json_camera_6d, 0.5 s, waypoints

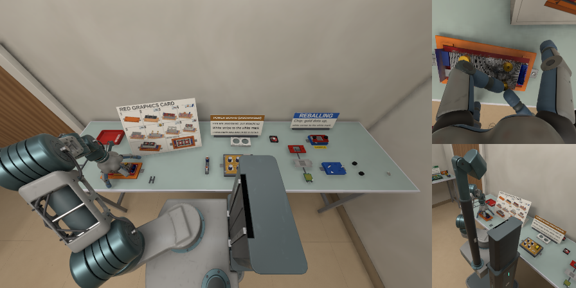R -500 147 786, 7 53 84, 82 45 -36, 6, tips 0 -13 128, 99 0 155, 0 12 128, -97 0 156. Base. Head -90 52. Camera 747, 0 -62 -79
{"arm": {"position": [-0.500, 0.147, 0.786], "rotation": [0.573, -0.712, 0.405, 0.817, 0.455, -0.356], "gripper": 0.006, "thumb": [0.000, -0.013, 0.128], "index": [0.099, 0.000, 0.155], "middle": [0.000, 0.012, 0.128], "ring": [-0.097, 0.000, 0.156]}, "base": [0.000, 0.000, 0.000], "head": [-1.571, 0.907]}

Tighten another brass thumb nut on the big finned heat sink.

{"arm": {"position": [-0.500, 0.147, 0.787], "rotation": [0.577, -0.710, 0.403, 0.813, 0.458, -0.358], "gripper": 0.021, "thumb": [0.000, -0.021, 0.128], "index": [0.106, 0.000, 0.152], "middle": [0.000, 0.021, 0.128], "ring": [-0.105, 0.000, 0.152]}, "base": [0.000, 0.000, 0.000], "head": [-1.570, 0.907]}
